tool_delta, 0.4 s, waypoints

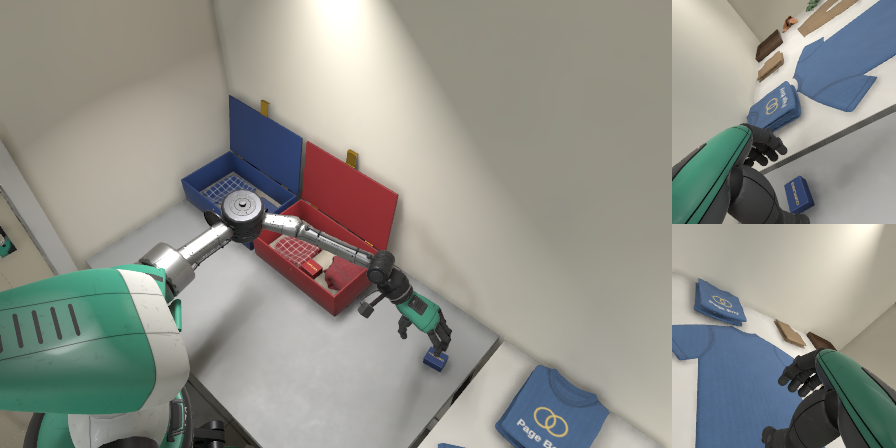R 121 1034 157, 33 94 7, 92 -34 20, 51, tips 15 14 125, 21 79 126, 4 79 125, -12 79 121, -28 81 110. L 188 1081 638, 10 99 -6, -83 12 55, 73, tips 15 -2 124, 21 -91 125, 4 -91 126, -13 -92 122, -28 -93 108. Base. Camera 1205, -1 73 69, 100 1 0

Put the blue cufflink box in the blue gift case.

R500500500500500500499t500500499i500500500m500500500r500500500l500500500 L465481571486501505499t500500500i500500500m500500500r500499500l500500500 B500500500
